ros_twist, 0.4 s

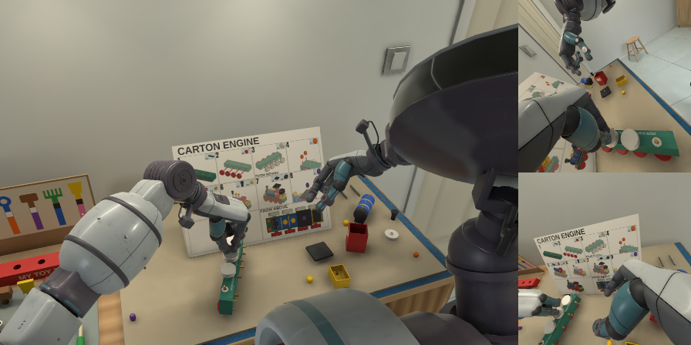R 630 -77 206, -17 70 -69, 92 -14 -36, 34, tips 21 20 153, 21 95 155, 9 54 92. L 633 142 116, 1 -2 -100, -10 99 -2, 0, tips 21 -49 153, 25 -65 155, 9 -55 89. Base. Camera -66 326 822, 78 -28 -56, -33 -94 2

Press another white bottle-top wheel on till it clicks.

right_twist: {linear: {x: 0.000, y: 0.000, z: 0.000}, angular: {x: 0.00, y: 0.00, z: 0.00}}
right_gripper: {position: 0.034}
right_thumb: {thumb_x: 0.000, thumb_y: 0.000, thumb_z: 0.000}
right_index: {index_x: 0.000, index_y: 0.000, index_z: 0.000}
right_middle: {middle_x: 0.000, middle_y: 0.000, middle_z: 0.000}
left_twist: {linear: {x: 0.000, y: 0.000, z: -0.019}, angular: {x: 0.00, y: 0.00, z: 0.00}}
left_gripper: {position: 0.000}
left_thumb: {thumb_x: 0.000, thumb_y: 0.000, thumb_z: 0.000}
left_index: {index_x: 0.000, index_y: 0.000, index_z: 0.000}
left_middle: {middle_x: 0.000, middle_y: 0.000, middle_z: -0.004}
cmd_vel: {linear: {x: 0.000, y: 0.000}, angular: {z: 0.000}}
